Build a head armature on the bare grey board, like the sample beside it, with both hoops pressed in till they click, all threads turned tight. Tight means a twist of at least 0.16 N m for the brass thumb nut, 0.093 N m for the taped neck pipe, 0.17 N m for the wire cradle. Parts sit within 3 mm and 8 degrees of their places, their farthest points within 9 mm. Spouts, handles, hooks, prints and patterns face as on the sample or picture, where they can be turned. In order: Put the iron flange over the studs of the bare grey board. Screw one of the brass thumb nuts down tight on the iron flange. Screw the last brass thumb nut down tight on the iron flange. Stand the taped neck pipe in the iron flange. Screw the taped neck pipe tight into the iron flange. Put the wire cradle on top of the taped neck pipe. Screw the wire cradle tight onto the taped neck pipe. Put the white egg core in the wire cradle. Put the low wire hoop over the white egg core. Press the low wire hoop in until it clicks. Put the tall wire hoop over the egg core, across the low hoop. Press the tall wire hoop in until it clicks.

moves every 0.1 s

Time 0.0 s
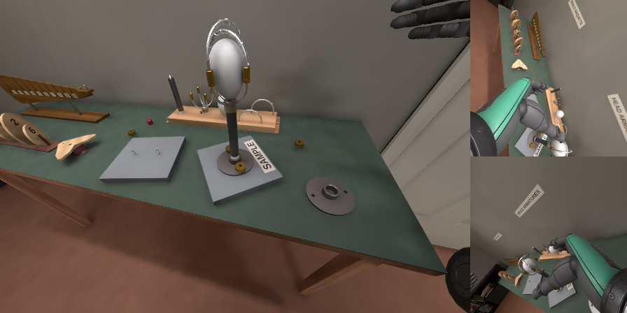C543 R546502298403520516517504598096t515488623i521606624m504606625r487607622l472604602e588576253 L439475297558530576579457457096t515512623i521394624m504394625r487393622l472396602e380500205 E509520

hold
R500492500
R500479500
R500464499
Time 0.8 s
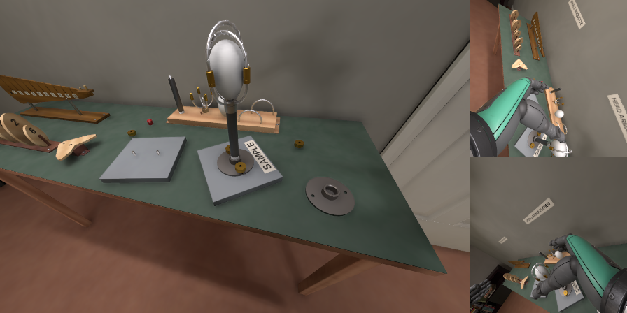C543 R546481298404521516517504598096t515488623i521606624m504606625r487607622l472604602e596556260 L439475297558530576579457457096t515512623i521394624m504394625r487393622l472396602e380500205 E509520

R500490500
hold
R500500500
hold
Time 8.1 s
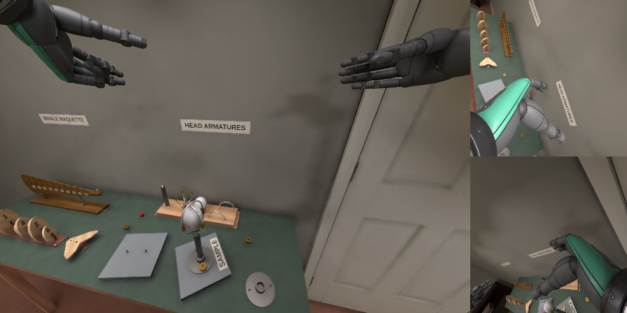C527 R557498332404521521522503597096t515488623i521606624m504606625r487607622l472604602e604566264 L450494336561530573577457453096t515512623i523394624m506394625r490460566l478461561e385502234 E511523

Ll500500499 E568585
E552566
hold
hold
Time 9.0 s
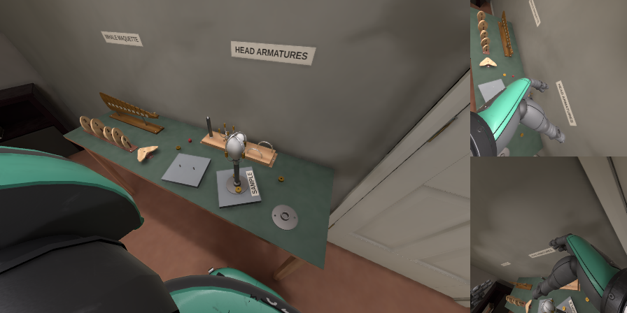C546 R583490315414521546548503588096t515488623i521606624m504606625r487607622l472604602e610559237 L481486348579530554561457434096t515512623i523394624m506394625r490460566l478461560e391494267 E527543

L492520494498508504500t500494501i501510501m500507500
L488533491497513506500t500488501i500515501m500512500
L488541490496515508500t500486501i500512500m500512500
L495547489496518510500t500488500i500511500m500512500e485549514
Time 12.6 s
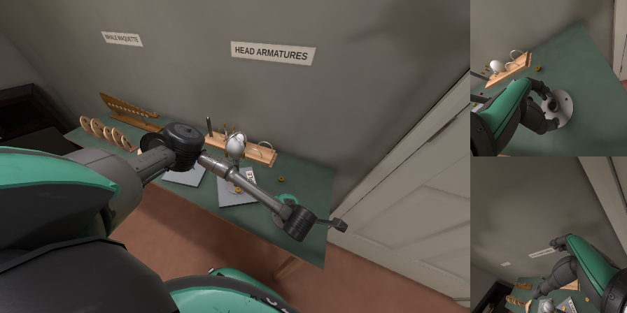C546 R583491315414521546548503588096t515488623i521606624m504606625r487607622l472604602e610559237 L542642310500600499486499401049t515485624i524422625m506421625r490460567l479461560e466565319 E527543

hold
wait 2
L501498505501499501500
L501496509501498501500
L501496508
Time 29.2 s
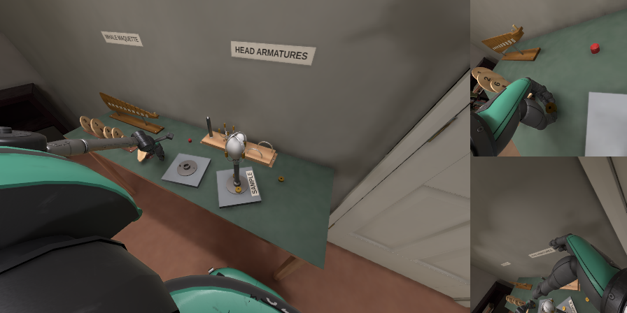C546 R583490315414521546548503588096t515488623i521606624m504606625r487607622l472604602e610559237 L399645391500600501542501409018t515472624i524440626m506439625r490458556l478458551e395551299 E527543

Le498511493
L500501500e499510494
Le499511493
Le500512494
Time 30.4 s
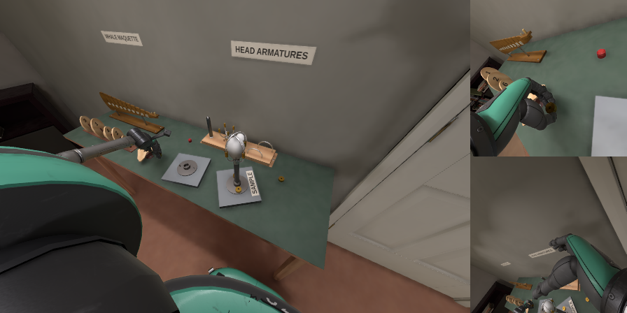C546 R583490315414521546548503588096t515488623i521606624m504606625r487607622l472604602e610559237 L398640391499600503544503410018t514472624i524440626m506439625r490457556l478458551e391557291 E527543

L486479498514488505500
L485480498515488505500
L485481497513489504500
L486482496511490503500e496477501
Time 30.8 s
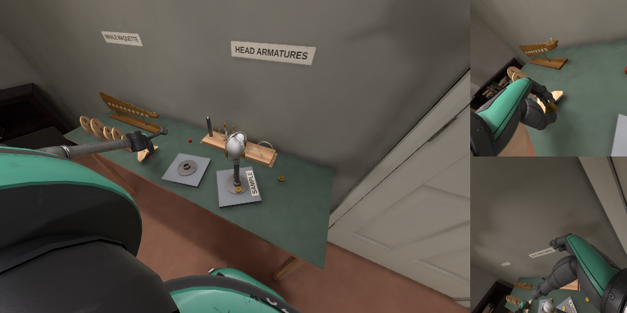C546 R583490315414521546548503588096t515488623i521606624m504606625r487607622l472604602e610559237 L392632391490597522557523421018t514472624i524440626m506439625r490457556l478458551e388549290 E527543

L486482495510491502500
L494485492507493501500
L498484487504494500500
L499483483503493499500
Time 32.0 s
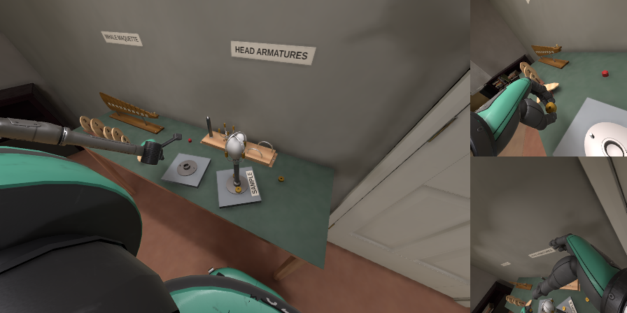C546 R583490315414521546548503588096t515488623i521606624m504606625r487607622l472604602e610559237 L414626374490595529564529429018t514472624i524440626m506439625r490457556l478458551e392529297 E527543

L532509499484513496500t503482495e500507503
L527508501484512496500e506497510
L525508501484512497500e514488517
L521511501487510497500
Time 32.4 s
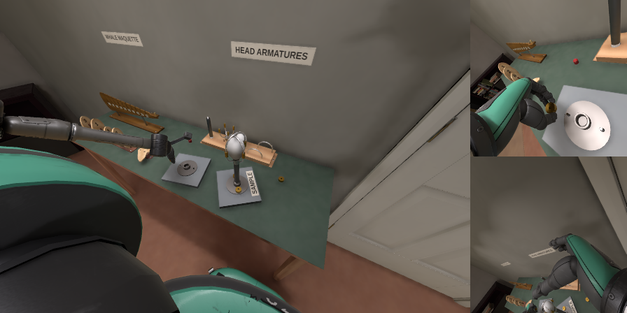C546 R583490315414521546548503588096t515488623i521606624m504606625r487607622l472604602e610559237 L426630373497600508552508415018t515472624i524440626m506439625r490457556l478458551e394530301 E527543

L514516501492506498500
L506516501496503499500
L502509500
L500502500
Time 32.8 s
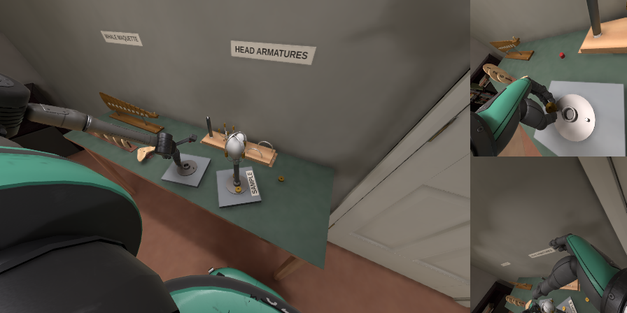C546 R583490315414521546548503588096t515488623i521606624m504606625r487607622l472604602e610559237 L430635373499600500546501411018t515472624i524440626m506439625r490457556l478458551e400527306 E527543

hold
hold
hold
L501500500
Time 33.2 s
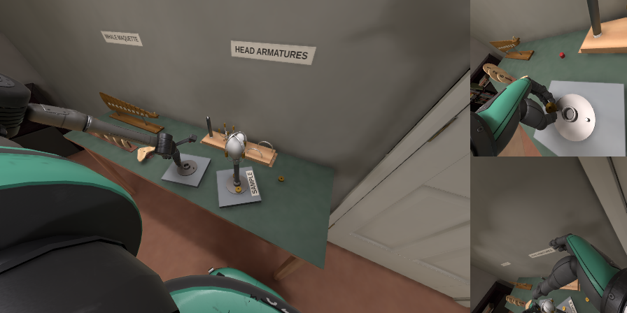C546 R583490315414521546548503588096t515488623i521606624m504606625r487607622l472604602e610559237 L430636373499600500547501412018t515472624i524440626m506439625r490457556l478458551e400527307 E527543

L502501500
L502503500
L501505500
L500506500
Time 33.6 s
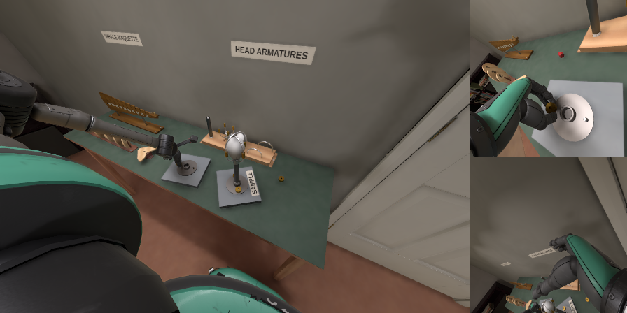C546 R583490315414521546548503588096t515488623i521606624m504606625r487607622l472604602e610559237 L431637373499600500547501412018t515472624i524440626m506439625r490457556l478458551e401527308 E527543

L500505500500501500500
L500503499500508500500
L500500499500517500500
L500499499500528499500
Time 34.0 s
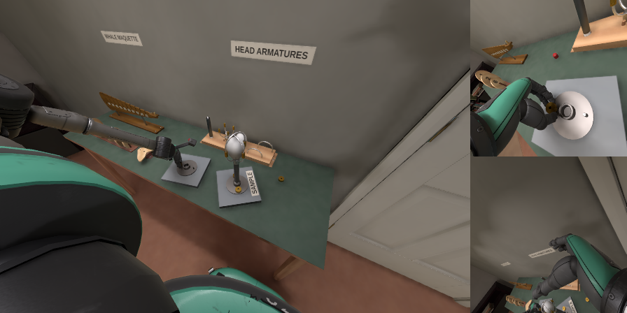C546 R583490315414521546548503588096t515488623i521606624m504606625r487607622l472604602e610559237 L430638373499600500533501406018t515472624i524440626m506439625r490457556l478458551e400528307 E527543

L501499499500536500500
L501499499501536500500e483505480
L501499499501530500500e488505486
L501499499500518499500e492504490
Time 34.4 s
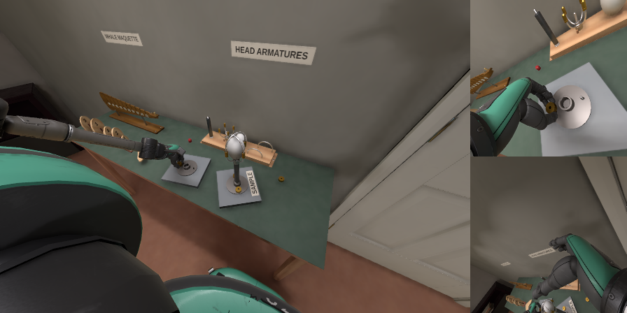C546 R583490315414521546547503588096t515488623i521606624m504606625r487607622l472604602e611559237 L431638373499600502489501401018t515472624i524440626m506439625r490457556l478458551e394530300 E527543

hold
L500499499500501500500e496505495
Lt500482495e496505496
hold
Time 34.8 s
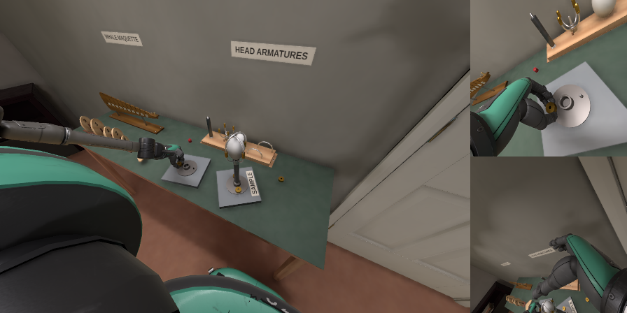C546 R583491315414521546548504588096t515488623i521606624m504606625r487607622l472604602e610559237 L430638373499600501486501401018t515472624i524440626m506439625r490457556l478458551e392532298 E527543

hold
hold
hold
R501503499e501503499 L501498500e501498501
R501508500e503507499 Le503496503
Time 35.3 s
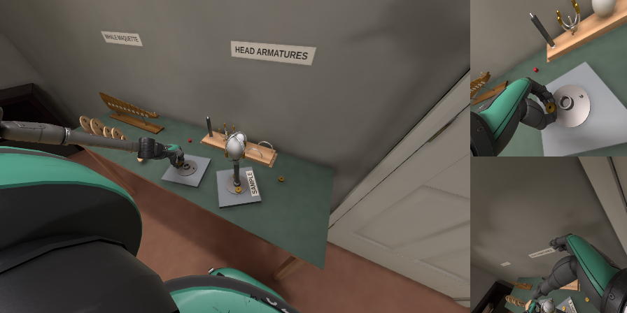C546 R583491315414521546548503588096t515488623i521606624m504606625r487607622l472604602e610559237 L430638373499600501486501401018t514472624i524440626m506439625r490457556l478458551e392531298 E527543

R501513500e504512499 Le505494504
R501516500e505515500 Le507492505
R501517500e505517500 Le508491505
R500518500e505518501 Le508493504
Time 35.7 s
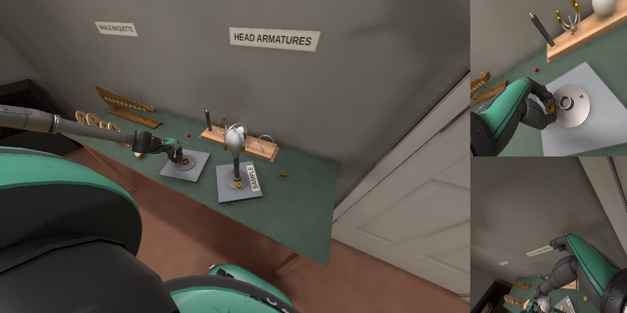C547 R582491314414521546547504588096t515488623i521606624m504606625r487607622l472604602e611557234 L429631371499600502486502401018t514472624i524440626m506439625r490457556l478458551e393522297 E527543

R499515499500500500500e505516500 L501499500e508494503
R499513498e505513500 Le507496502
R500508497e504509499
R500503498e503504498
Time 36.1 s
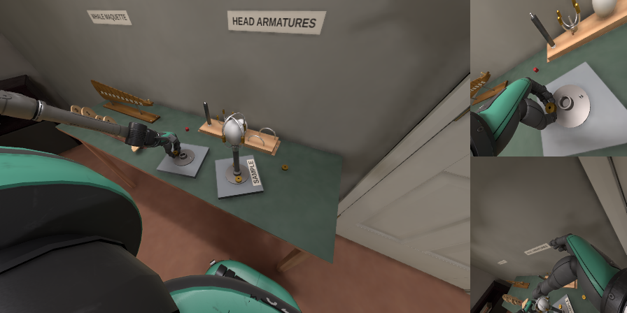C549 R581489311414521546547504588096t515488623i521606624m504606625r487607622l472604602e612557232 L428624368499600502487502401018t514472624i524440626m506439625r490457556l478458551e394514295 E527543

hold
hold
hold
hold
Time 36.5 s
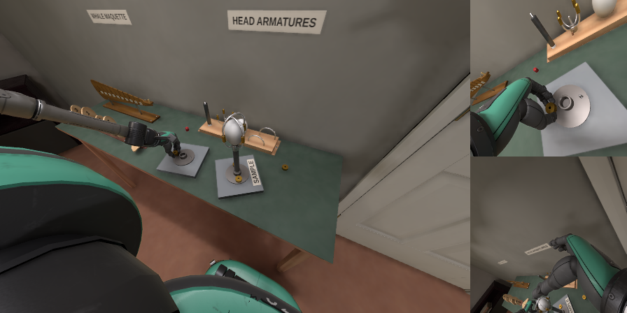C549 R581489311414521546547504588096t515488623i521606624m504606625r487607622l472604602e612557232 L428624368499600502487502401018t514472624i524440626m506439625r490457556l478458551e394514295 E527543

L502499500500501500500t502485496i499509497m500506498
Lt501494499i500503499m500502499e499501499
L502499500499501500500t500501500i500499500m500499500e498502498
L503499500499502500500t500501500i499498500m500499500
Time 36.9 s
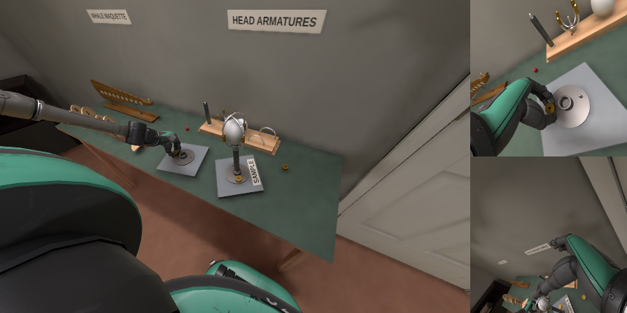C549 R581489311414521546547504588096t515488623i521606624m504606625r487607622l472604602e612556232 L428624368499600501486501401020t513474625i524440626m506438625r490457556l478458551e394514295 E527543

L511501505500506500500t500501500i499498500m500498500e499507502
L516503509500510500500t501502500i500497500m500498500e501510506
L506503506500508500500t501503500i500494500m500495500r500500501l500500501
L490502501t501504499i500490500m500492500r500500503l501502503
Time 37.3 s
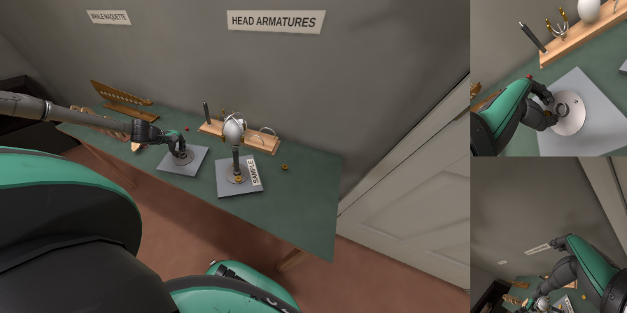C549 R581489311413521546547504588096t515488623i521606624m504606625r487607622l472604602e612556232 L432625370499600501475500403029t516478625i524435626m506434625r490457557l478458551e394517297 E527543

L482500503t501504499r500501503l501502505
L481500508r500502506l500501503
L487500515r500501504l500500502
L492500515t497496499r500500504l500500502
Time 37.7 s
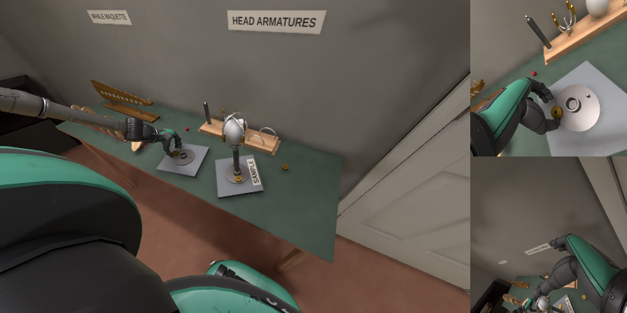C549 R581489311414521546547504588096t515488623i521606624m504606625r487607622l472604602e612557232 L426625374500600501475501403044t515487624i524428626m506429625r490459562l478460555e395516298 E527543

L491500498t498493499r500500502
L487499476t500491499r500500502l500500502
L487500466t501495500r500500502l500500502
L494500479t501497501r500500502
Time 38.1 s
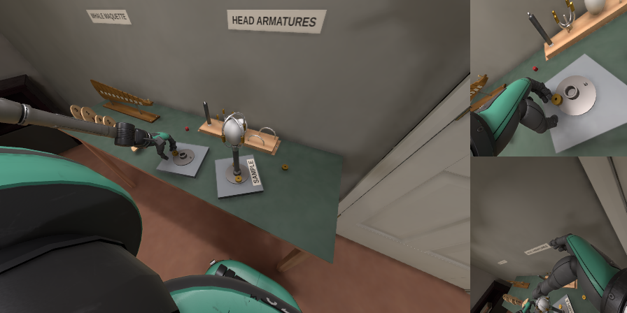C549 R581489311413521546547504588096t515488623i521606624m504606625r487607622l472604602e612557232 L421625366500600502476501403036t514479624i524428626m506429625r490459565l478460558e391515292 E527543

L502501494
L510502503i500502499r500501501e500504502
L515501503i500503499l501501501
L519499499
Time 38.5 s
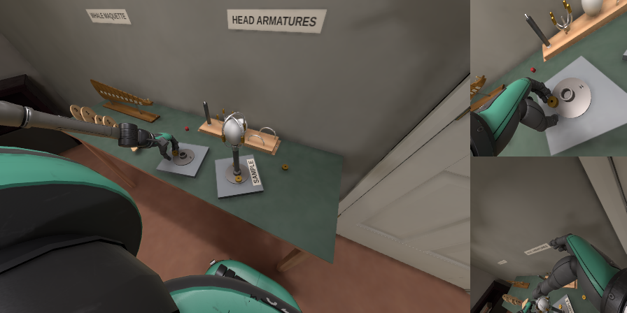C549 R581489311413521546547504588096t515488623i521606624m504606625r487607622l472604602e612556232 L425625367499600501476501403035t515478624i523428625m506429625r490460566l478461559e390517291 E527543

L519499499
L521499509i501502500
L516500516i501500500
L501500511i500499500
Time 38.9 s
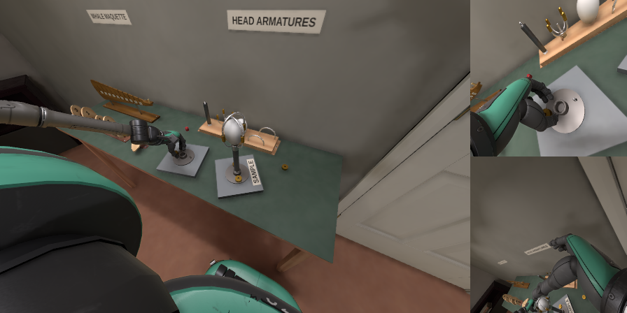C549 R581489311414521546547504588096t515488623i521606624m504606625r487607622l472604602e612556232 L432625370499600501476500403034t515478625i524430625m506428625r490460566l479461559e391520294 E527543

L488500503
L482499504
L483499510
L488499518t495497499
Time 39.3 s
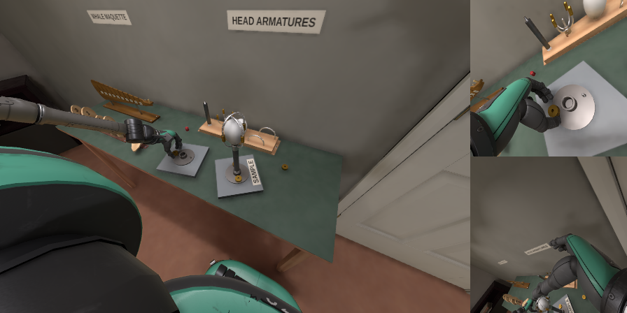C548 R581489311414521546547504588096t515488623i521606624m504606625r487607622l472604602e612557232 L426625373499600501476500403041t518484625i524429625m506428625r490460566l479461559e392519295 E527543

L492499514t495493499
L491499494t497490499
L487499473t500491499
L488499468t501497500
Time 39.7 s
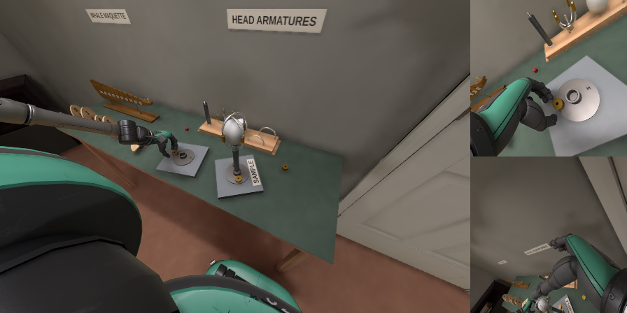C549 R581489311413521546547504588096t515488623i521606624m504606625r487607622l472604602e612556232 L421625368499600501476501403032t513475624i524428625m506428625r490460566l479461559e391517292 E527543

L495500482t501501500
L503500497t502502500
L511502504t501502500i500503500
L516500503i500504500
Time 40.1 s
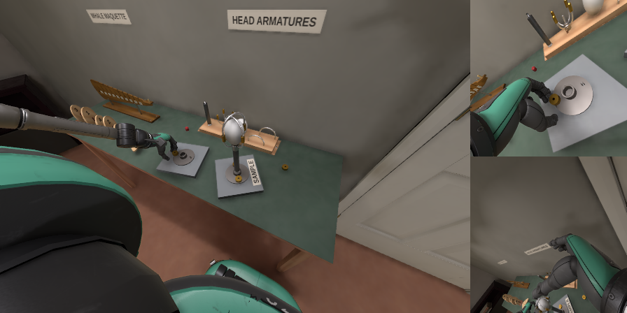C549 R581489311413521546547504588096t515488623i521606624m504606625r487607622l472604602e612556232 L422625367499600501476501403034t515477624i523427625m506428625r490460566l479461559e389517290 E527543

L518500498
L519499500
L521499511i500503500
L515500516i500501500
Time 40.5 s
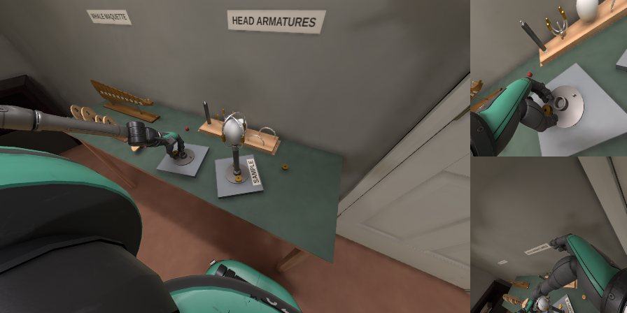C549 R581489311414521546547504588096t515488623i521606624m504606625r487607622l472604602e612556232 L431625369499600501476501403033t515477624i523430626m506428625r490460566l479461559e389521292 E527543

L500500510i500499500
L487500503
L481499505
L484499511
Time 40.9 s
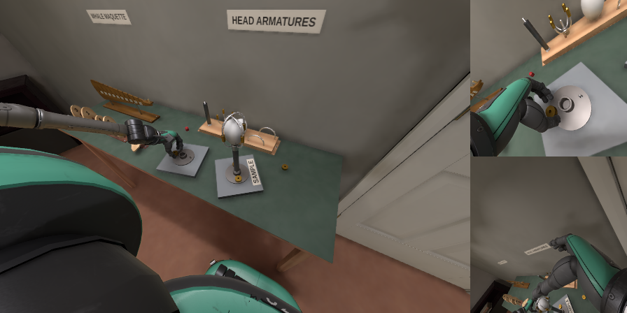C549 R581489311413521546547504588096t515488623i521606624m504606625r487607622l472604602e612556232 L427625371500600501476500403039t518483625i523429626m506428625r490460566l479461559e390521293 E527543

L489499518t495496500
L492499511t495493499
L490499490t498489499
L486499470t501491499
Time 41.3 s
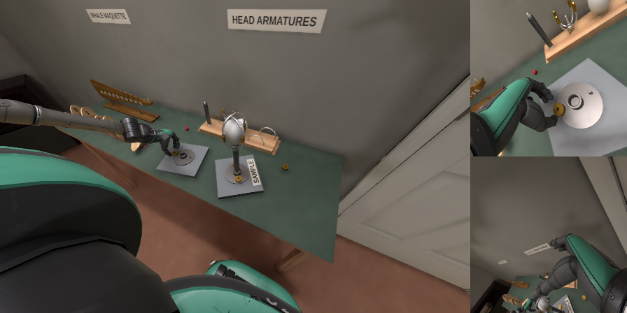C549 R581489311413521546547504588096t515488623i521606624m504606625r487607622l472604602e612556231 L423625371499600501476500403033t513477624i523429626m506428625r490460566l479461559e391519293 E527543

L489499471t501498500
L496499486t502501500
L505500499t501503500
L512501504t501502500
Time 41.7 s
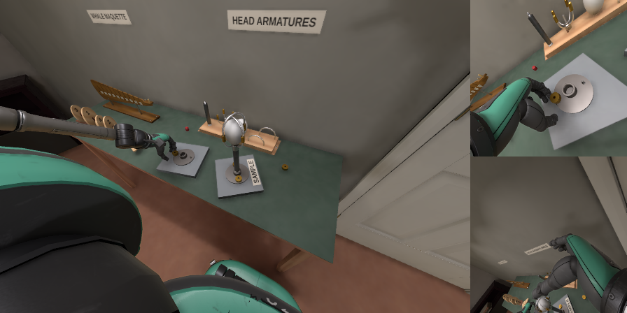C549 R581489311413521546547504588096t515488623i521606624m504606625r487607622l472604602e612556232 L422625366499600501476501403035t515477624i523427626m506428625r490460566l479461559e389518289 E527543

L517500502i501503499
L519499497i501503499
R500499498 L513499495
hold
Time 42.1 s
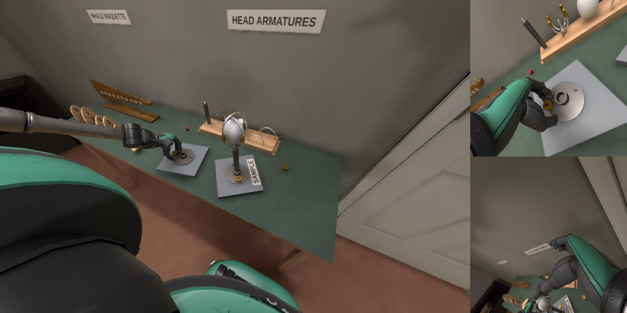C549 R581489311413521546547504588096t515488623i521606624m504606625r487607622l472604602e612556232 L428625366499600501476501403034t515477624i524430625m506427626r490460566l479461559e388520289 E527543

L501500499i500500501
Lm501502499
Li500499500m501503499
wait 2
Lm500504499
hold
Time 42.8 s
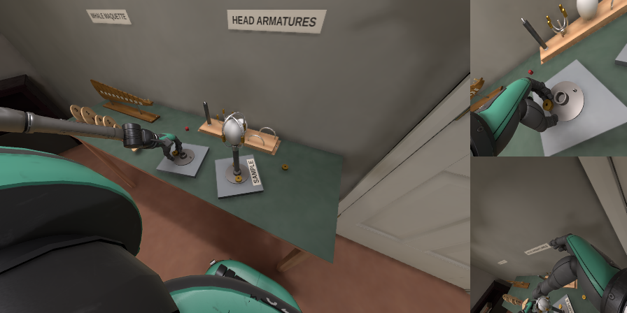C549 R581489311414521546547504588096t515488623i521606624m504606625r487607622l472604602e612556232 L428625366499600501476501403035t515477624i524429625m507427625r490460566l479461559e388520289 E527543

L503500502
L511500512m500504499
L514500517
L503500512m500500501
